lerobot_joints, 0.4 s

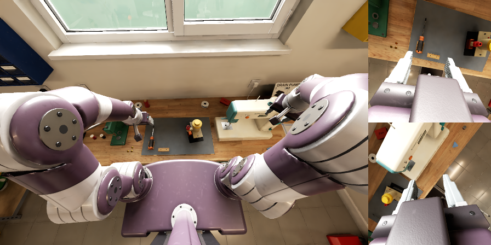R joints 42 -15 17 119 0 38 0, 304 -409 448, 27 -24 -93, -68 -74 -1, 56. L joints 3 -15 24 136 2 14 -2, 338 199 345, 35 1 -94, 5 -100 1, 70. Torso joints 891. Base. Camera 7 -2 891, 52 -1 -86, -2 -100 0
{"right_j1.pos": 42.1, "right_j2.pos": -15.0, "right_j3.pos": 16.5, "right_j4.pos": 119.1, "right_j5.pos": 0.3, "right_j6.pos": 38.1, "right_j7.pos": 0.5, "right_grip.pos": 59, "left_j1.pos": 2.6, "left_j2.pos": -14.8, "left_j3.pos": 24.1, "left_j4.pos": 136.1, "left_j5.pos": 2.4, "left_j6.pos": 14.3, "left_j7.pos": -1.6, "left_grip.pos": 74, "t1.pos": 890.6, "forward.pos": 0.0, "left.pos": 0.0, "turn_left.pos": 0.0}

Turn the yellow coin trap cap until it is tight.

{"right_j1.pos": 42.1, "right_j2.pos": -15.0, "right_j3.pos": 16.5, "right_j4.pos": 119.1, "right_j5.pos": 0.3, "right_j6.pos": 38.2, "right_j7.pos": 0.5, "right_grip.pos": 59, "left_j1.pos": 2.3, "left_j2.pos": -14.6, "left_j3.pos": 24.0, "left_j4.pos": 136.1, "left_j5.pos": 0.1, "left_j6.pos": 14.2, "left_j7.pos": 0.8, "left_grip.pos": 74, "t1.pos": 890.4, "forward.pos": 0.0, "left.pos": 0.0, "turn_left.pos": 0.0}
